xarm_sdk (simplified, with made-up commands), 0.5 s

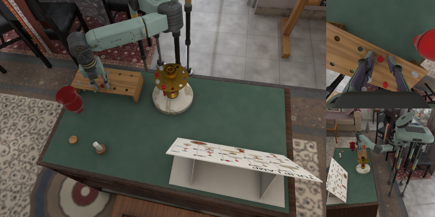R 710 15 106, 0 0 -100, 59 -80 0, 36. Base. Camera 1116 559 920, -41 -25 -88, -37 92 -9
arm.set_servo_cartesian([710.3, 14.8, 106.4, 179.9, 0.0, 36.4])
arm.set_gripper_position(252)
base.move(0.0, 0.0, 0.0)

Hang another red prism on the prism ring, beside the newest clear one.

arm.set_servo_cartesian([710.3, 14.7, 106.6, 179.8, 0.0, 36.4])
arm.set_gripper_position(97)
